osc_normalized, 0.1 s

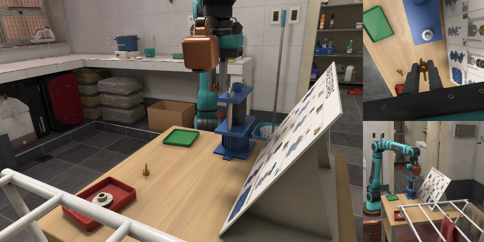R 727 80 1023, 0 -1 -100, 31 95 -1, 17. Camera 1333 107 1170, -91 -18 -36, -18 98 -5

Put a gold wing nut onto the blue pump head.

[-0.052, 0.040, -0.002, 0.000, 0.000, 0.000, 1.00]
